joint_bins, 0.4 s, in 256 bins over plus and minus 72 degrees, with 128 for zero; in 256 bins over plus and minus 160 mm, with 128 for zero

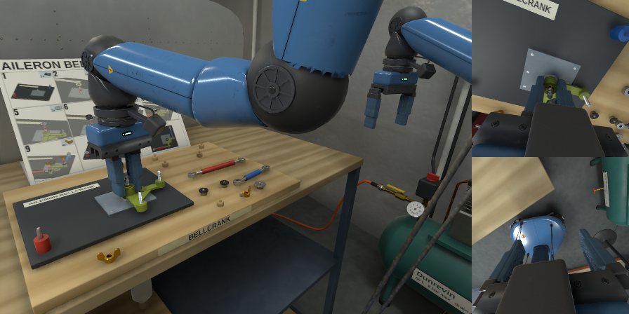R joints -3 -1 114 0 -113 4, 417 -195 132, 0 0 -100, 0 -100 0, 94. L joints 34 6 92 0 -98 -5, 408 434 57, 0 0 -100, 48 -88 0, 23. Torso joints 815. Camera -108 415 308, 87 -33 -37, -35 -94 2

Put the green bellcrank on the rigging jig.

128 128 128 128 128 128 255 128 128 129 128 128 129 89 128
